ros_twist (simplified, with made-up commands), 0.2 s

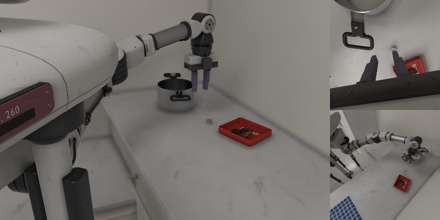R 876 -178 130, 0 0 -100, 71 -70 0, 34. Base. Camera -207 -430 518, 86 31 -40, 34 -94 0

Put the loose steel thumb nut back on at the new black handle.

twist: {linear: {x: -0.025, y: -0.110, z: -0.106}, angular: {x: 0.01, y: 0.01, z: 0.75}}
gripper: {position: 0.034}
cmd_vel: {linear: {x: 0.000, y: 0.000}, angular: {z: 0.00}}
